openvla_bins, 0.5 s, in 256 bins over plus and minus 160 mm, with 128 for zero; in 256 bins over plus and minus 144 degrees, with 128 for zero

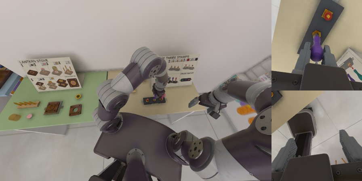R 373 101 529, 1 49 87, 94 28 -17, 94. L 170 38 750, 1 50 87, -37 -80 47, 27. Base. Camera 784, 0 -50 -87

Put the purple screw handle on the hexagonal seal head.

128 128 128 128 128 128 255 130 131 134 128 128 128 58 128 128 128
